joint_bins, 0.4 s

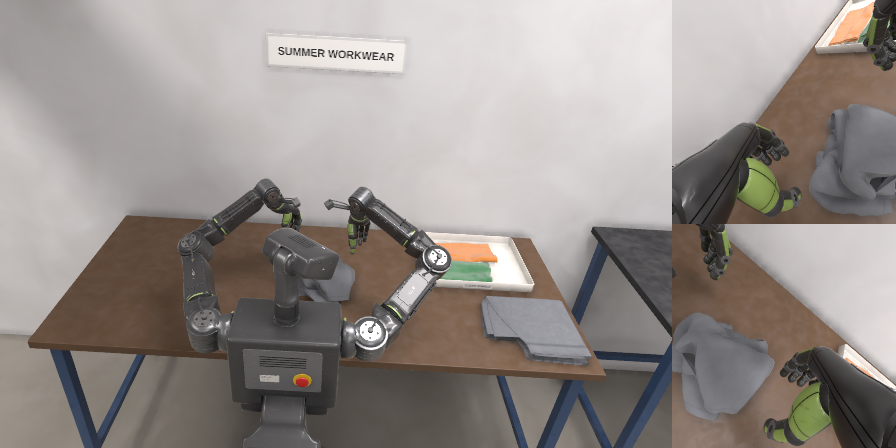R joints 112 41 -78 96 90 -101 55, 475 -175 204, -24 0 -97, 97 -1 -24, 59, tips 15 10 124, 21 84 125, 4 84 125, -12 85 121, -28 87 109. L joints 100 22 -67 77 81 -86 27, 562 46 192, -9 -4 -99, -87 48 6, 45, tips 15 -19 124, 21 -78 125, 4 -80 125, -13 -79 121, -27 -81 110. Torso joints 240. Base. Camera -941 -114 1154, 85 0 -52, 3 -100 5

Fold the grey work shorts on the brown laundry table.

128 128 128 128 128 128 128 158 128 128 128 128 128 128 128 128 128 128 128 128 128 128 128 113 112 138 95 142 150 63 120 128 127 127 128 128 128 128 129 128 128 129 128 128 129 128 128 128 128 128
